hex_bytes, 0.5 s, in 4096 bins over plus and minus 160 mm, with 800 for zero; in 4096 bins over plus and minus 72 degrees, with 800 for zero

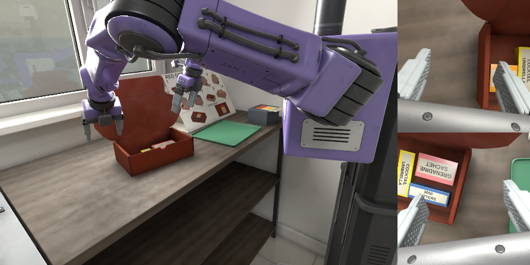R -67 208 860, -31 94 16, 50 1 87, 94. L -304 236 677, -29 84 46, 87 3 49, 79. Base. Camera 382, -2 35 94, 100 4 0

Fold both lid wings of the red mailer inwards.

99A8558927A68178BB014A308C48C57AD817848000800800800
